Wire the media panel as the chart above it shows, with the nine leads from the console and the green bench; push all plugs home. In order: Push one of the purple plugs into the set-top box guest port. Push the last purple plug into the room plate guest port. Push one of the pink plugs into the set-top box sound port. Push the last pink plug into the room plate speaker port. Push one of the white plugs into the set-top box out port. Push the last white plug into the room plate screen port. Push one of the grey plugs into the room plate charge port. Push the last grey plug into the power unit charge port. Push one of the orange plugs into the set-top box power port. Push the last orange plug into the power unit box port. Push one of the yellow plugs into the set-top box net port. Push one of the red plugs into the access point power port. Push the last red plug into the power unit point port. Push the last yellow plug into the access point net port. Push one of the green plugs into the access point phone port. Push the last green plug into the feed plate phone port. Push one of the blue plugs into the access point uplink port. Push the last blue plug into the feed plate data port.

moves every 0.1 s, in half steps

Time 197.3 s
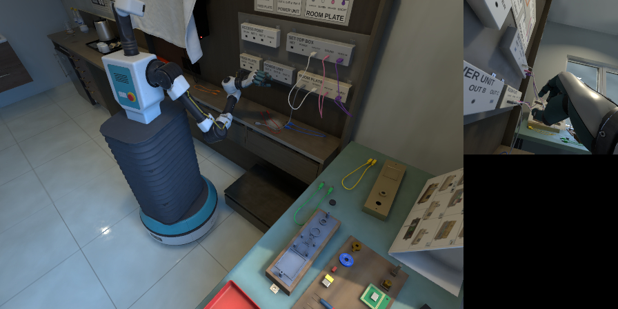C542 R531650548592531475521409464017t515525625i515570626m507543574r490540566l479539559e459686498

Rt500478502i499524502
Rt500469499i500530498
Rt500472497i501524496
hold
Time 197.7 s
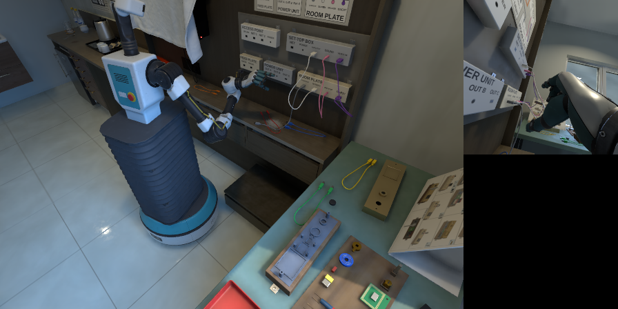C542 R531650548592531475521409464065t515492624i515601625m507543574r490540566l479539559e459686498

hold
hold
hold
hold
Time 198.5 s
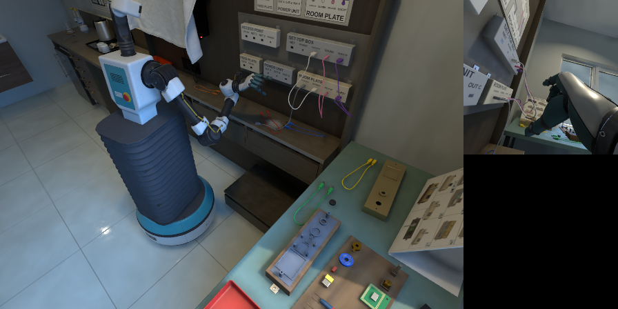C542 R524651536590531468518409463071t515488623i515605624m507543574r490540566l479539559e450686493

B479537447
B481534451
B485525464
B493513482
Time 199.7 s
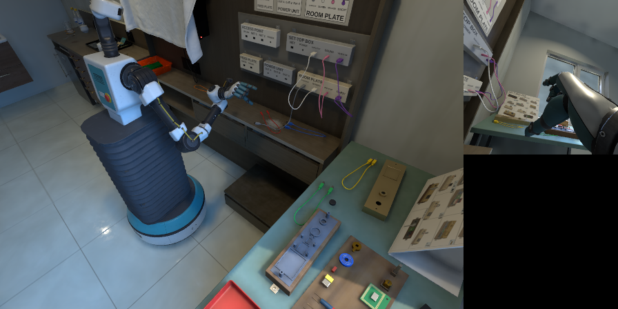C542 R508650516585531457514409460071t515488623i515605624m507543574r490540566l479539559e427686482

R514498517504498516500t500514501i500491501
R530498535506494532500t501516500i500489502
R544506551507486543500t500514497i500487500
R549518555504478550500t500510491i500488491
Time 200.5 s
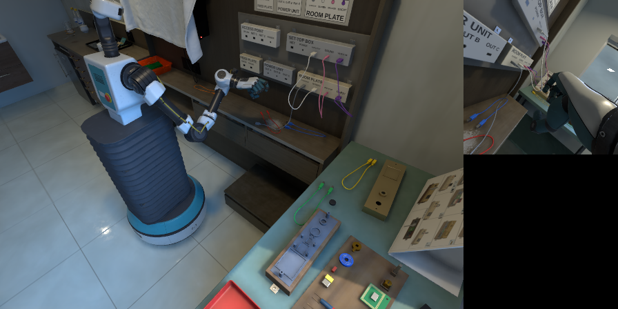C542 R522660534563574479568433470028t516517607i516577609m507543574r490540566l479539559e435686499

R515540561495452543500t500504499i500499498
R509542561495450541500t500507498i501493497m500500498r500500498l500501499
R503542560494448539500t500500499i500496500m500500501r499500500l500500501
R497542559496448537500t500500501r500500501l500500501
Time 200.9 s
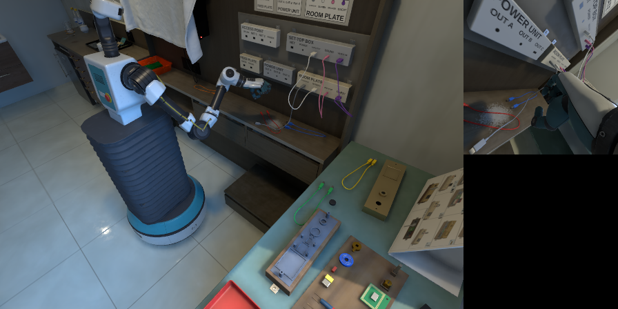C542 R524671549541591496591459505016t517525605i517569607m507543574r490540565l479539559e439683499

R488540558496448535500t500499501i500500501r500500501
R482540556496446535500t501508498i502492497m500501498r500501499l500501499
R478540553498444532500t500502500i500499500m500501500r500501500l501500500
R475540547500444532500t500505499i500495499m500500499r500500499l500500499
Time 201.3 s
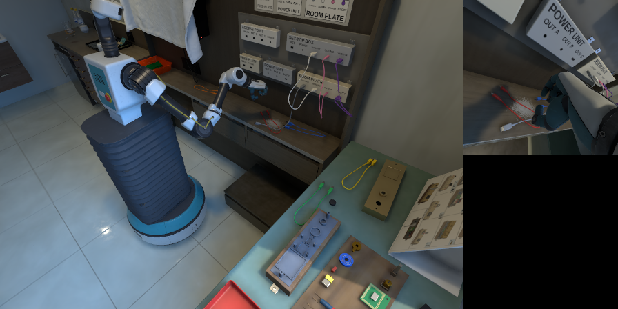C542 R520680561518598504589481541011t517528606i518565606m507544574r490541565l479539559e443679497

R473540541500444532500t500497501i499504502m500500501r500500501l500500501
R472540537503442530500
R473542529507444529500r500500501
R478544517510446531500
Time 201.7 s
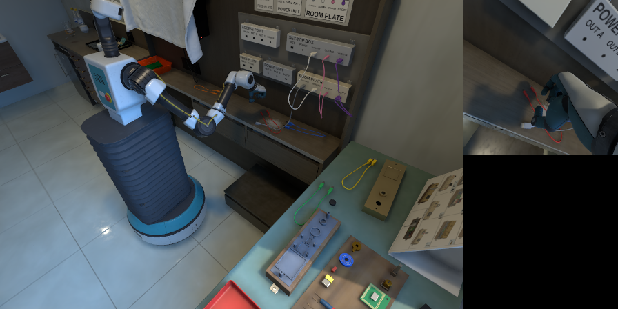C542 R514689568494599509569497573015t517526606i517568608m507544574r490541566l478539560e447674495

R494552499514450533500
R510562481518458532500
R524570461515472528500
R534574448513484525500
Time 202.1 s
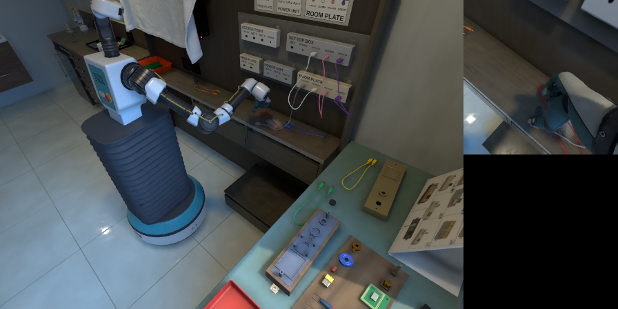C542 R516703564470594514547501588015t517526606i517568608m507544574r490540566l478539560e452669494

R532572444508496521500
R526566445504502516500
R514544460499504508500
R504518481498502502500
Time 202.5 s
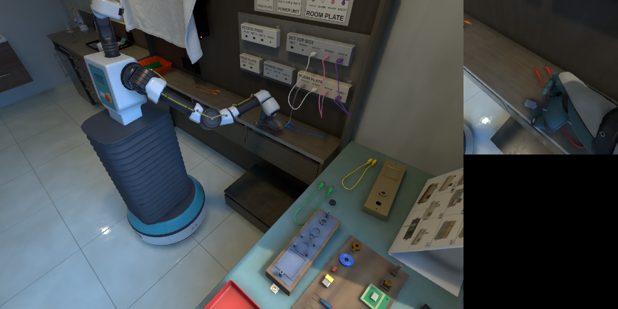C542 R521715555461590517547504588015t517526606i517568608m507544574r490540566l478539560e455666497

hold
hold
hold
hold
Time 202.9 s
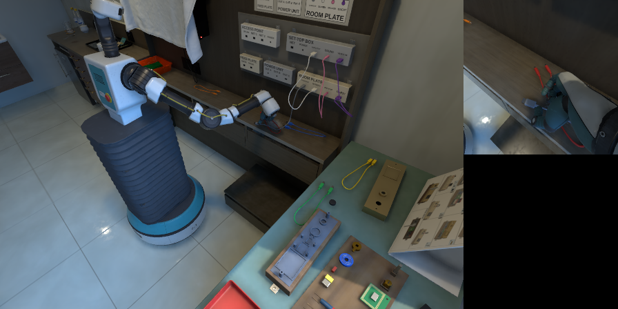C542 R521715555461591517547504588015t517526606i517568608m507544574r490540566l478539560e455666498

hold
R496496498
hold
hold
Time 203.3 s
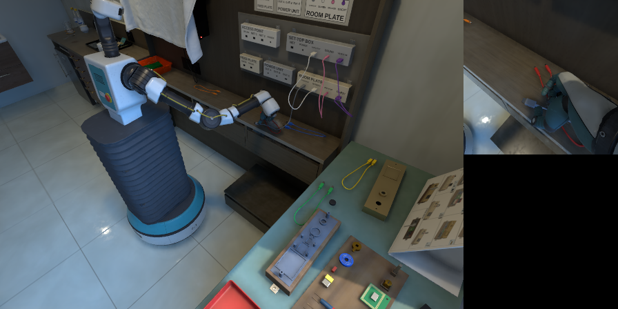C542 R521715554461591517547504588015t517526606i517568608m507544574r490540566l478539560e454666497

R492506501
R486518504
R483528506
R483528506
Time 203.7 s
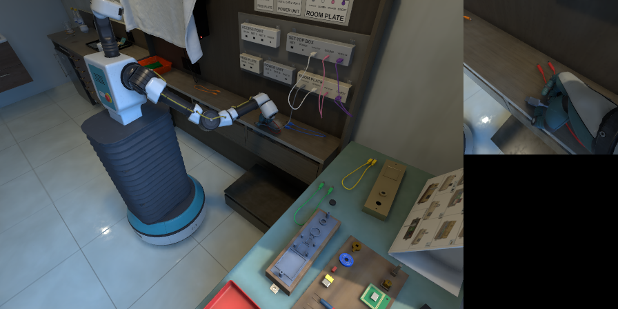C542 R519720555461591517547504588015t517526606i517568608m507544574r490540566l478539560e453668497

R486522504500498502500
R488514503
R492504503
R494502499
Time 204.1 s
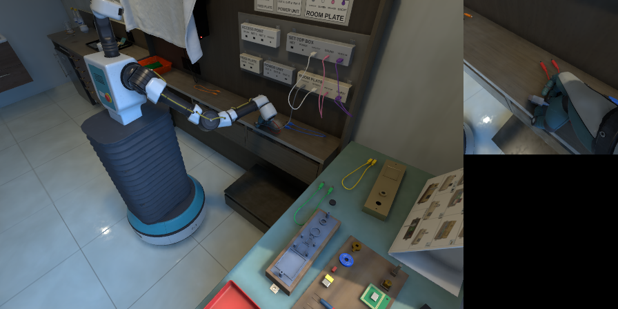C542 R518722556460590517546504588015t517526606i517567607m507544574r490540566l478539560e452669499

hold
R496502498500500500500
Ri499501501
hold
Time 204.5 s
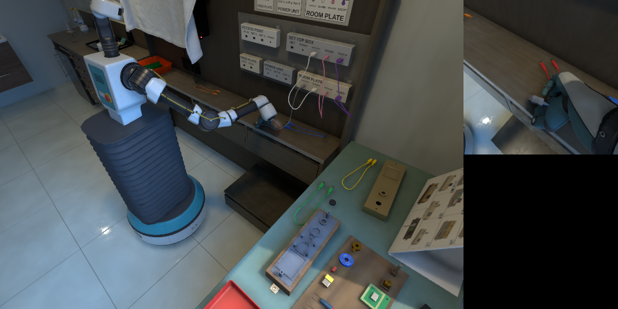C542 R518722556461590517546503588015t517526606i517567607m507544574r490540566l478539560e452669499

Ri499502502
Rt500505500i500497501
Ri500496501
hold
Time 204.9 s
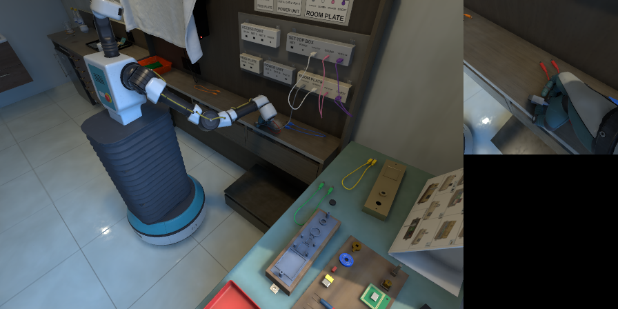C542 R518722556461590517546503589010t517530606i518565607m507544574r490540566l478539560e452669499

Rt500502500i500496501
Rt500502500i500496501
Rt500498500i500496501
Rt500496500i500496501
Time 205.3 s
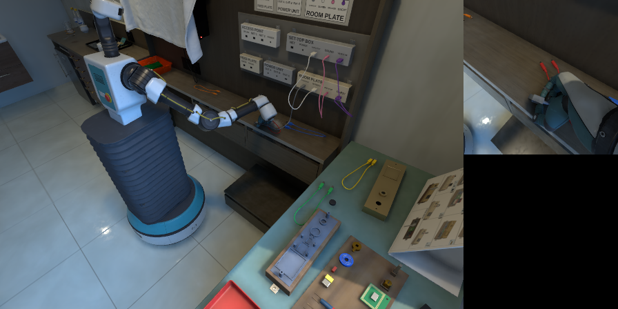C542 R518722556461590517546503589007t517530606i518561607m507544574r490540566l478539560e452669499

Ri500496500
Ri500496500
Ri500496500
Ri500496501
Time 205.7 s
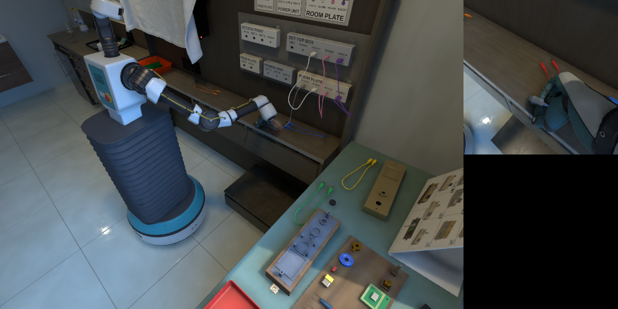C542 R518722556461590517546503589008t517527606i519556607m507544574r490540566l478539560e452669499

Rt500502500i500500501
Rt500505499i500498499m500500498r500500498l501500498
Rt501506498i501497498m500500497r500500497
R496496496t501505498i501496498m500500497l501500497
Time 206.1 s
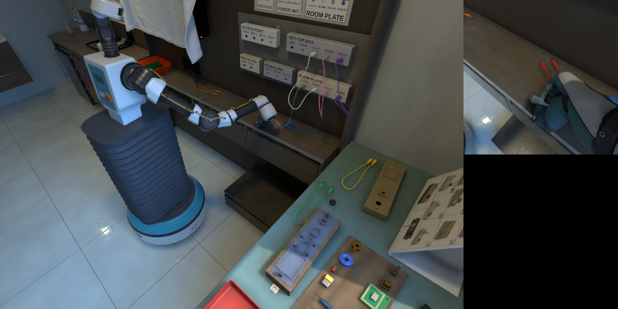C542 R518722556461590517546503589005t518530606i519557607m507544572r490540564l479539558e452669499

R496488498t500504498i501495498m500500497r500500497
R498474498t500504498m500500497r500500497l501500497
R500456498t499502498i500495498m500500497r500500497
R502448498t499500499i500496499m500500497r500500497l500500498
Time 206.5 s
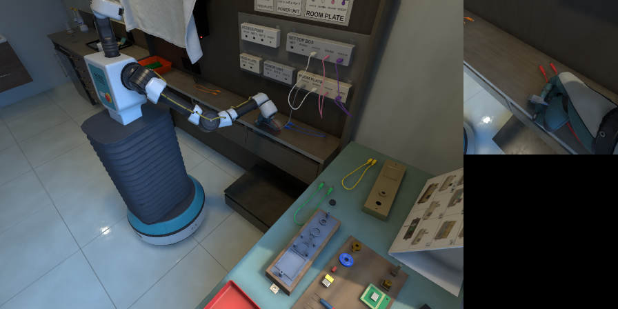C542 R518717556460590517546504588004t518532606i518558608m507544568r490540561l480539555e453668496

R502450498i501496498r500501498l500501499
R502462498t500501499
Rm500500501r499501500l500501500
R498492500
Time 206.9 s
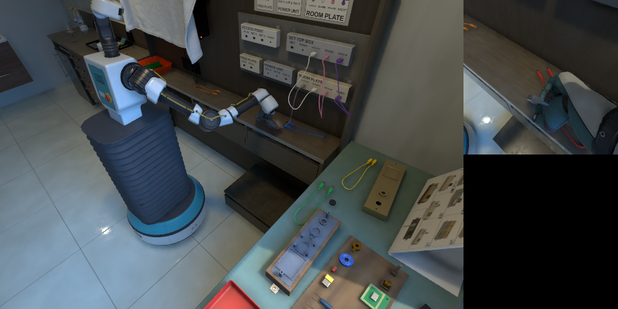C542 R519712555460590517546504588005t518531607i519558608m507544567r490541560l479541554e454666495

hold
hold
R505472506492514497500t500502499i500495498r500500501
R515448510481528494500t501504498i501494497m500500498r500501499l500500499
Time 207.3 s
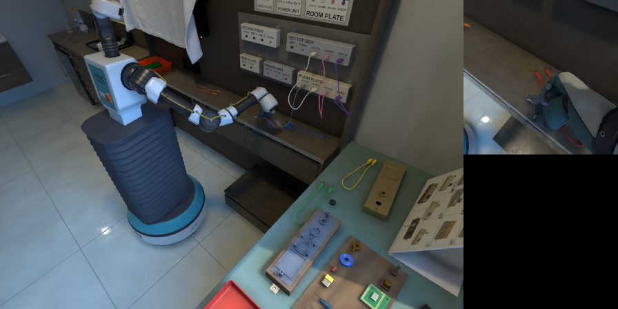C542 R519710556461591516549506587005t518531607i518558608m507544568r490541560l479541554e454666494

R522426514479540488500t500505498i501493497m500500497r500501498l500500498
R526418515478548486500t500506497i501492496r500501497
R527416511484556486500t500506496i502491495m500501497l500501498
R527418507492560487500t500507495i502489494r500501498
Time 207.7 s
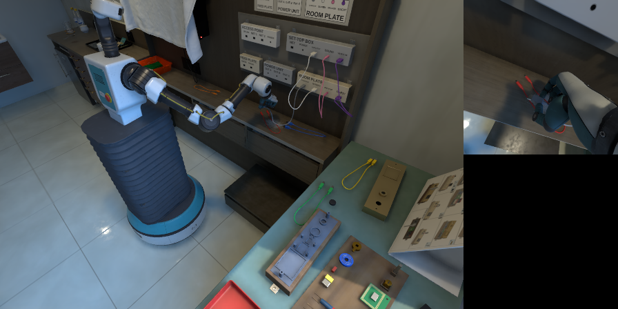C542 R526693558476596514579511561004t518532607i519558609m507545564r490542557l478541552e454666495

R526422501500560486500t500508495i502488493
R528424495505560487500t500509495i502487493
R527428489511560487500
R526428485515560488500
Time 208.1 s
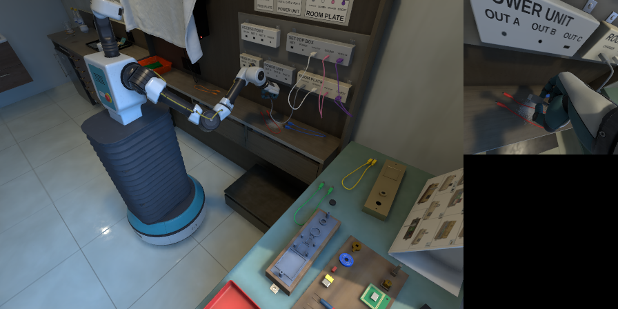C542 R532680558491597524596502527004t518532607i518558609m507545563r490543556l478542551e454666495

R530428477517558488500
R533426472519556490500
R533430468519554492500
R535432472519550492500t500508495i502489493m500500499l500500499
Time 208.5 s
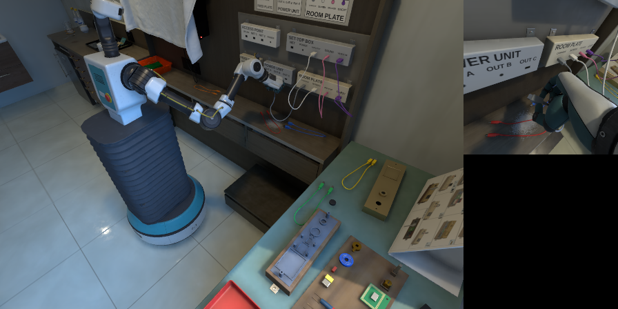C542 R541664552513592538598494482004t518532607i518558609m507545563r490543556l478542551e455664495

R537448488513538494500t500507495i502490494
R537466506510524497500t500508495i502489493
R533482520504512498500t500509495i502488493
R525490523t500509494
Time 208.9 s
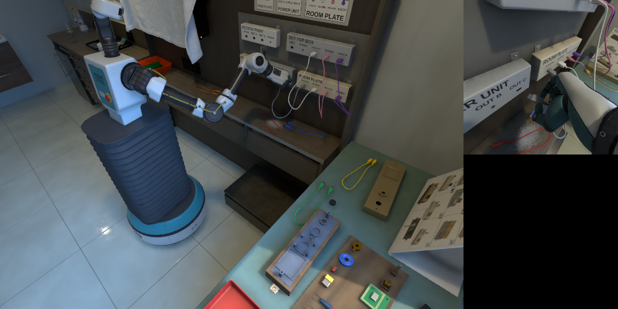C542 R548658553520589540594494467004t518532607i518558609m507545562r490543556l478542551e457663506

R512494517t500508495
R503496506t500505496i502492495
Rt499503497i501493496r500500499
hold
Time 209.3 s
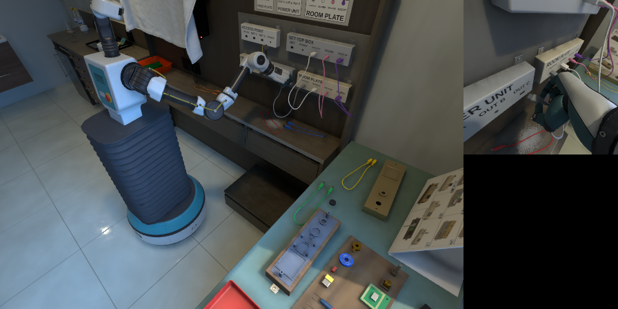C542 R551658555521589540594493467004t518532607i518558609m507545562r490543556l478542550e458662510

hold
hold
hold
hold
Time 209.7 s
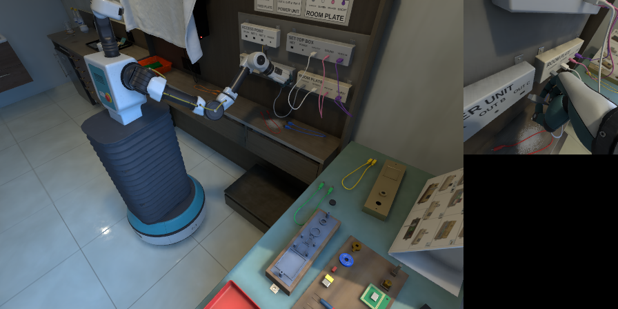C542 R551658555521589540594493467004t518532607i518558609m507545562r490543555l478542550e458662510

hold
R496496504500512502500
R495496511498526504500
R492496517498538504500i502492496
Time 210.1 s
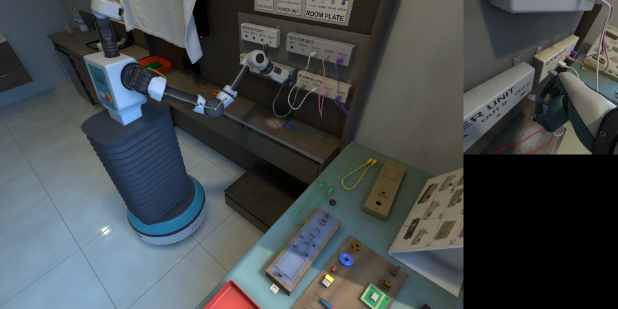C542 R551658556523590538591494459004t518532607i518558609m507545562r490543555l478542550e457662515

R492496519499542506500
R492496517499540506500t500504497i502491495
R493494513498534504500t500503498i501492496
R495496507498520502500i501493496
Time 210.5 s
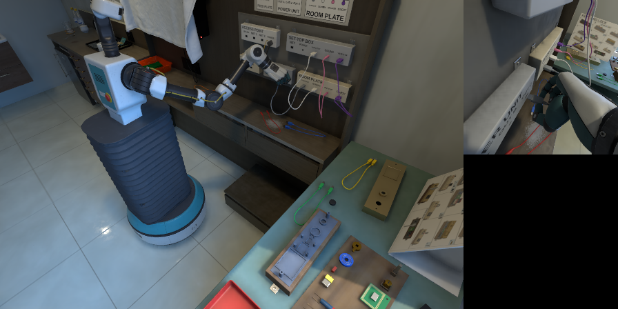C542 R550658559529591530576497434004t518532607i519558609m507545562r490543555l478542550e456660530

R496496502
hold
hold
R496496500500502498500
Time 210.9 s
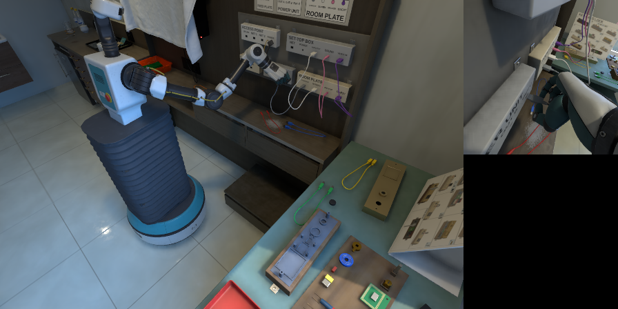C542 R550658559529591529575497434004t518532607i519558609m507545562r490543555l478542550e456659532

R496496502
R498496502502502498500
R500496502502502498500
R500496502
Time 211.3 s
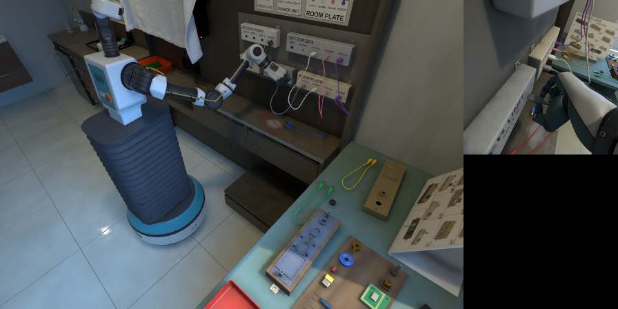C542 R550659560531591529574497432004t518532607i519558609m507545562r490543555l478542550e455659532

R500496504500502500500
R500496504
R500496504
R500494504t500504497i501492496
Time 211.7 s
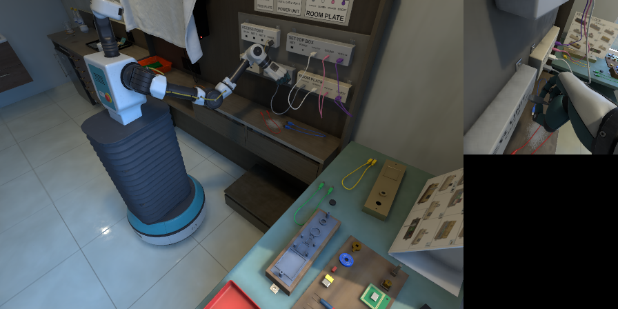C542 R551659560531591529573497432004t518532607i519558609m507545562r490543555l478542550e455659533

Rt501505497i501491495
Rt501506496i501489494
Rt501507496
Rt502508495i503488493
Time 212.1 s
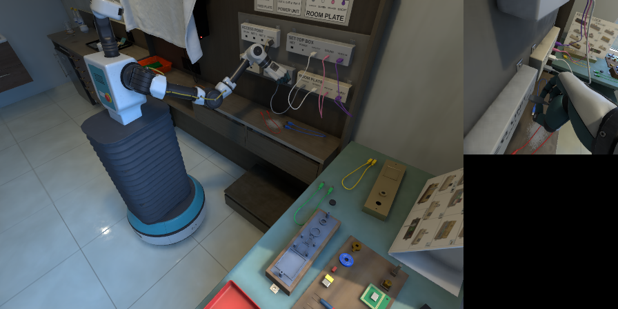C542 R551658560531591529573497432004t518532607i518558609m507545562r490543555l478542550e455658533

Rt502509495i503487493
R500498504t502514492i503483489m500500501r500500501l501500501
R503500512t502517490i500479486
R504500518t502518489i499478484
